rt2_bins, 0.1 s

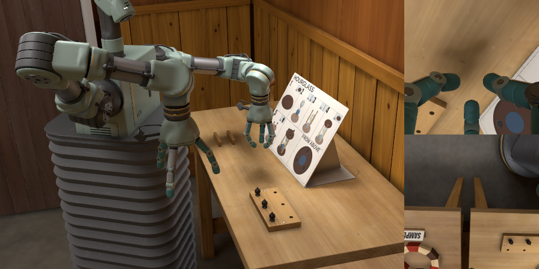R 361 -377 1119, 0 0 -100, 0 100 0, 142, tips 0 -82 147, 71 41 147, -71 41 147. L 430 215 927, 0 1 -100, -4 100 1, 29, tips 0 23 147, 19 -12 147, -19 -11 147. Base. Camera 751 -1375 1710, -29 86 -42, 95 29 -6

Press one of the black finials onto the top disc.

0 128 128 128 128 128 128 0 128 128 128 128 128 128 128 128 128 130 112 123 128 129 126 202 128 128 128 128 128 128 128 128 128 128 128 128
